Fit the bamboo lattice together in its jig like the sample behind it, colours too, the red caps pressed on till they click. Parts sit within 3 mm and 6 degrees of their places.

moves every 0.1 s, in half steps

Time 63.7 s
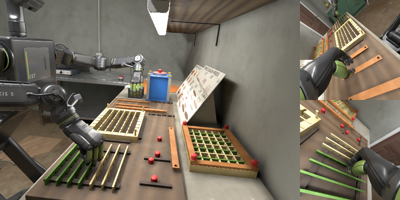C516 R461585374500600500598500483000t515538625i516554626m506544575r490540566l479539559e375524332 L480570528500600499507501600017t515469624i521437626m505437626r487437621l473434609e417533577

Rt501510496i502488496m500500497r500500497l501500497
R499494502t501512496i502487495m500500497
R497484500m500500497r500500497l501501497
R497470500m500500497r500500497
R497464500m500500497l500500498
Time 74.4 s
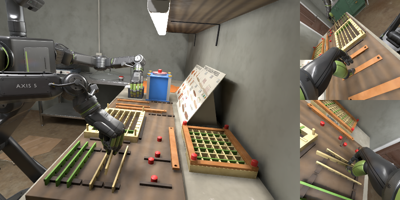C516 R475575378500600500600500494000t515540624i517555625m507544565r490541557l478540552e386524335 L480570528501600499507501600017t515469624i521437626m505437626r487437621l473434609e417533577

R495472570501450498500e515488504 Le503494500
R493478582501442498500m500501498r500501499l500501499e522496510
R493484589501438498500
R493488589503436500500
R494486590503436500500r499502499
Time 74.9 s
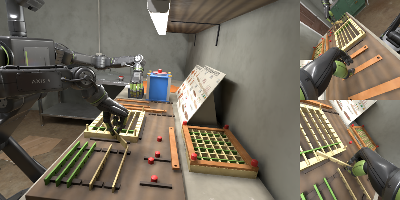C516 R474570402501600502587498549000t515540624i517555625m507545563r490542556l478541551e393522338 L480570528500600499507501600017t515469624i521437626m505437626r487437621l473434609e417532577

R494484590502436497500
R493486589501436498500
R491488588503434500500
R493492586503436500500
R493502582503442500500e558514552
